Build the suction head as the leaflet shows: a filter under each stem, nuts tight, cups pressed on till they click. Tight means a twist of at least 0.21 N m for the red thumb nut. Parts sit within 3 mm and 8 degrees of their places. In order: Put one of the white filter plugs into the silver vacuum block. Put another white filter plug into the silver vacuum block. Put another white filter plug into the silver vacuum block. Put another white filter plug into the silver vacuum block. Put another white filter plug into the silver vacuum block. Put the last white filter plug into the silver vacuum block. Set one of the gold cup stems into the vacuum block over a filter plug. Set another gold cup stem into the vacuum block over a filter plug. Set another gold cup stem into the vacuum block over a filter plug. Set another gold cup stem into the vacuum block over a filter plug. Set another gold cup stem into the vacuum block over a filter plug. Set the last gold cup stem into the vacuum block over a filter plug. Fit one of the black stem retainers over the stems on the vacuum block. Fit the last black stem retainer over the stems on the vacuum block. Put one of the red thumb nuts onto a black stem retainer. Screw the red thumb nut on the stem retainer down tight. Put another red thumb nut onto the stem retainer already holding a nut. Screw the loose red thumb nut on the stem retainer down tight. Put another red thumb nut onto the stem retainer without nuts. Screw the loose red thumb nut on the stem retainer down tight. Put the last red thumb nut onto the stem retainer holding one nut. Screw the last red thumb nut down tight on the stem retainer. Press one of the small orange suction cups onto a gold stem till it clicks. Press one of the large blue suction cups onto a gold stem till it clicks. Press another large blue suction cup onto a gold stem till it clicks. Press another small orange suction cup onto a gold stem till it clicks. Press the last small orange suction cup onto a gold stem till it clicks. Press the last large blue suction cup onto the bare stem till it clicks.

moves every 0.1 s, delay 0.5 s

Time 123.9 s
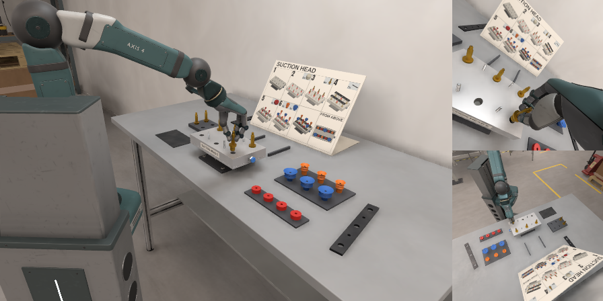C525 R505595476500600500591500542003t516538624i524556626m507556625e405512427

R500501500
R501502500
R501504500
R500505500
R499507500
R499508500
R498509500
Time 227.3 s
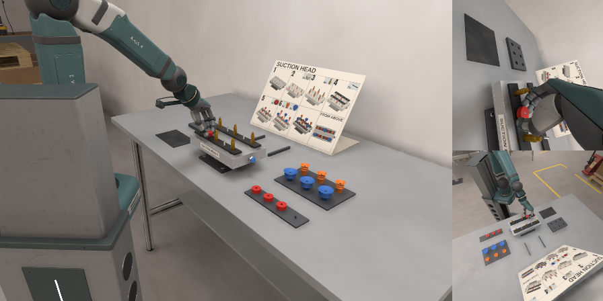C525 R484602504526596489540500592021t514530624i523570625m506563624e412499431

R502499496514526511500
R502500496515526510500t514531486i498491497m499482492
R502500496516525510500
R502501495516524508500
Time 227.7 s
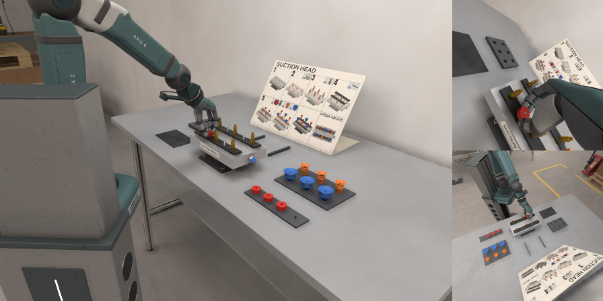C525 R484602504505600496566499575018t509530623i524563624m506564625e413499431

R501501495516521506500t516531487m498480492
R501501496510513504500
hold
Rt516530487i497488496
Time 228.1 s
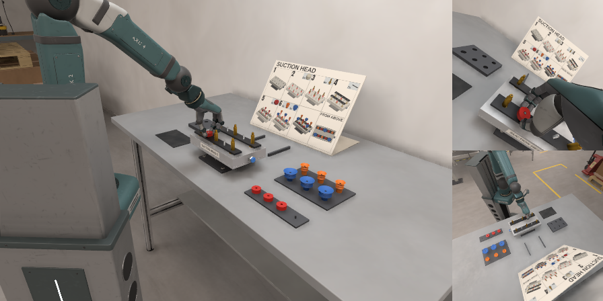C525 R484602503492598517588499547018t507531623i524563624m507565625e412499430

Ri498487495m500483493
Rt512523492i498490497m500487495
Rt503508498i500497499m500496499
Rt499499500i500501500m500501500
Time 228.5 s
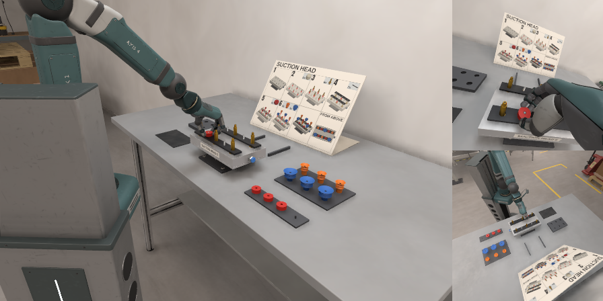C525 R484602503491593536597499526017t510532623i524565625m505564624e410499429

Rt499497500i500503500m500504500
Rt500496500i500505500m499506500
Rt503493500i500507500m500508501
Rt504494501i500503501m501509502
Rm501508502
Rt502499501i500499500m501507502
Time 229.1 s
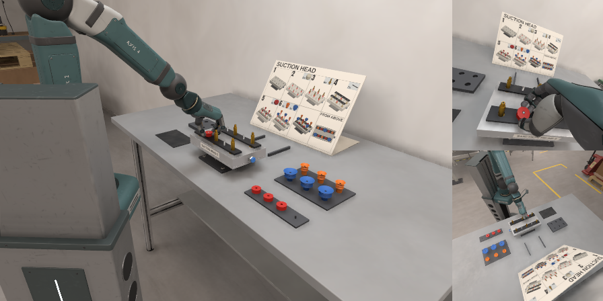C525 R485602503491593536597500525020t510529623i524566625m505564624e410499429

Rm501506502
R500500501t501501500m501499500
Rm500496500
Rt501500500
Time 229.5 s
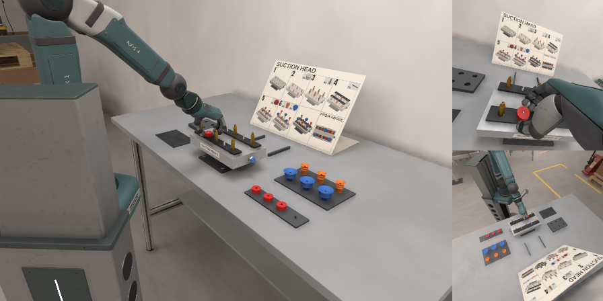C525 R485602503491593536597500525033t513523624i524572626m506570624e410499428

R500498500t501498500i500502500m499500500
R500491500
R500484500
R500479500
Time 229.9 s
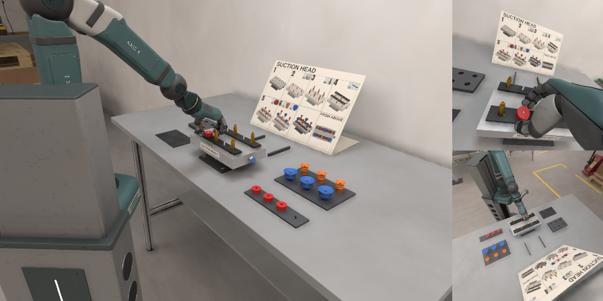C525 R485602503491593536597500525035t514523624i524571625m507574626e410499429

R500477500
R500476499
R502474497500501500500
R509474487498502499500
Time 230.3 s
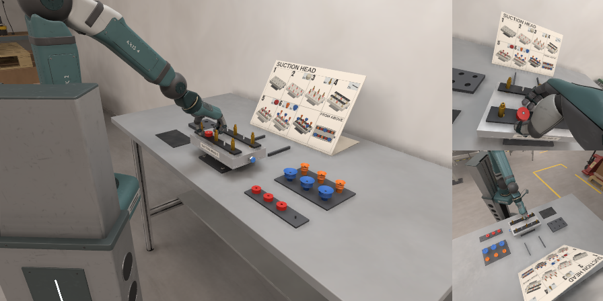C525 R485600503491593536597500525037t515521624i524573625m506573626e408499427

R517477476497504498500
R522487467495505498500
R525497463494506498500
R527505461494506498500
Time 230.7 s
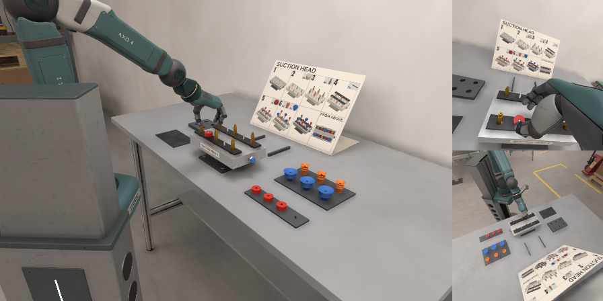C525 R485590503491593536597500524037t515521624i524573625m506573626e403500422

R527509460494506498500
R527512459494506499500
R527513459494506499500
R527513459494506499500
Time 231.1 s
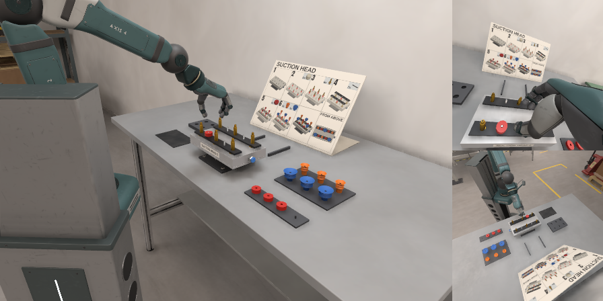C525 R492582492495595532598499519037t515521624i524573625m506573626e398501421

R527513459494505499500
R527513458494505499500
R527513458494505500500
R527513458494504500500
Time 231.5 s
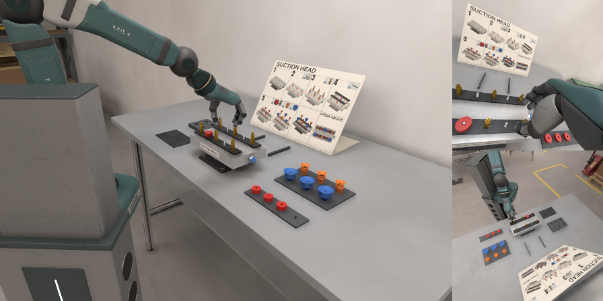C525 R502586476499597525599498510037t515521624i524573625m506573626e401500426

R527513458494504500500
R527515459494503500500
R526517459494503500500
R526520460494503500500
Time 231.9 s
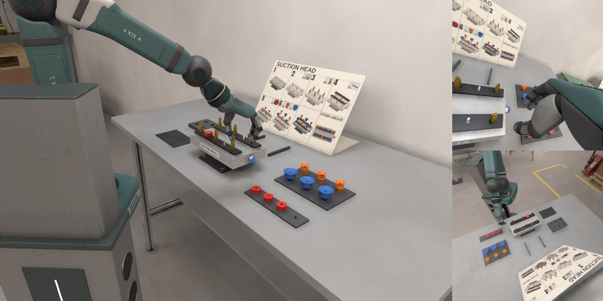C525 R513591460501599517600498503037t515521624i524573625m506573626e409499429

R524523461495502501500
R522529465495501501500
R518533471496501500500
R511533481
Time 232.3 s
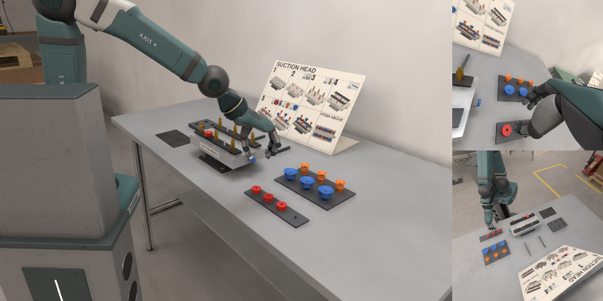C525 R524597444501600509600499498037t515521624i524573625m506573626e420500430

R505527490
R501516496499500500500
hold
hold
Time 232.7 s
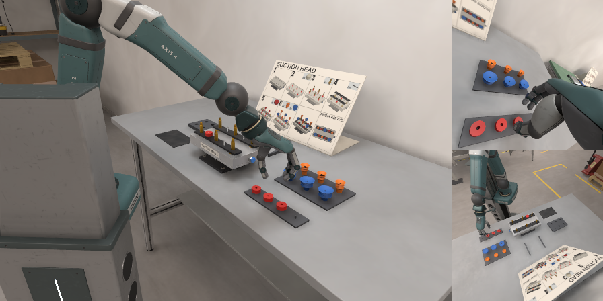C525 R533607430500600502600500495037t515521624i524573625m506573626e435503429

hold
hold
R500508500
R499515500
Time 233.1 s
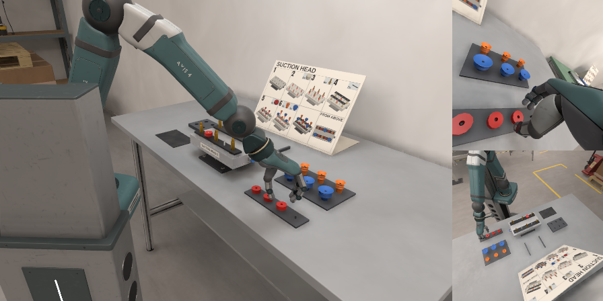C525 R536616426500600500600500494037t515521624i524573625m506573626e441505428

R500516500
R500512500
R500507500
hold
hold
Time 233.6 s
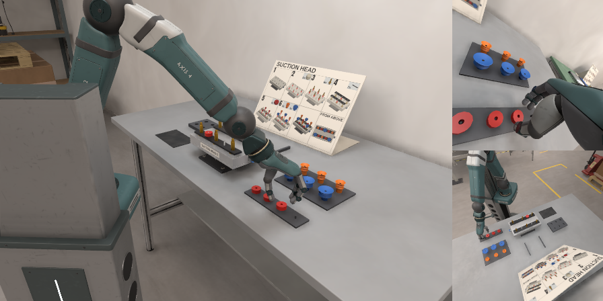C525 R535618426500600500600500494037t515521624i524573625m506573626e443505428

Rt500505500i500495500m501495500
hold
Rt500505500i500495500m500495500
Rt500504500i500495500m500495500
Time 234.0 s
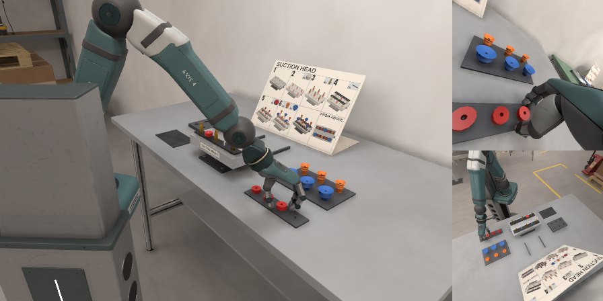C525 R536622426500600500600500494037t515521624i524573625m506573626e445506428

R500500500t500504500i500495500m500495500
Rt500504500i500495500m500495500
Rt500499500i500499500m500494500
Rt500503499i500498499m500498499
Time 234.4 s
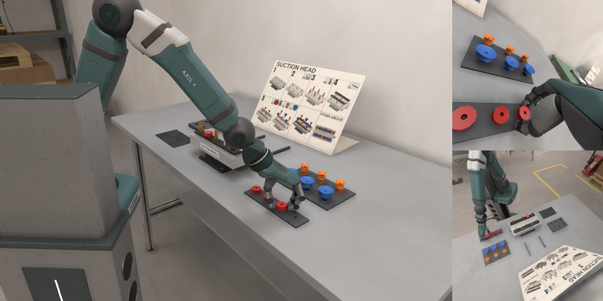C525 R535622426500600500600500494028t515526624i524568625m507569625e445506428

Rt500509498i499496499m500498499
R499499500t501512497i499496499m500498498
R500492500t501510498i499496499
R500483501t501509498i499494499m499495498
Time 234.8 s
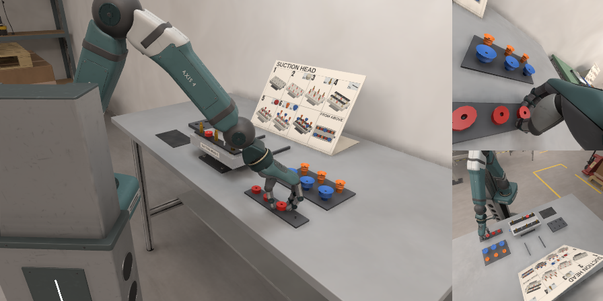C525 R535622426500600500600500494022t515527625i524564626m507563626e445506428

R497475505500499500500
R492470511500497500500
R486469522500495500500
R480470532500493500500
